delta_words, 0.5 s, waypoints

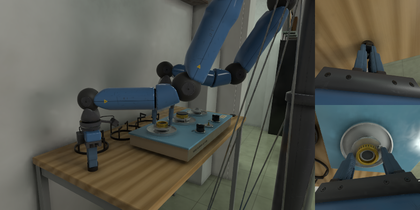R 27 280 932, -3 99 -13, 97 0 -23, 62. L -220 366 712, 0 100 0, 45 0 -89, 11. Base. Camera 394, 0 22 98, 100 -2 0

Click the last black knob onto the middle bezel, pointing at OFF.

R right 7 up 28 away 16 cw 1 close 4 L right 25 up 31 away 17 cw 2 close 10 B500500500
